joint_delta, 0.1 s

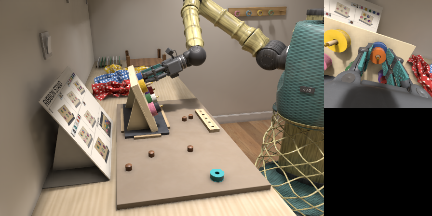R joints 163 54 6 130 -146 -73 117, 697 -529 974, 72 -61 -33, -64 -77 1, 36. Torso joints 455. Base. Camera 1474 235 1262, -70 -61 -37, -65 76 -2

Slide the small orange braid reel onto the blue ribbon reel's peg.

R500501499500500500500519 B500500500
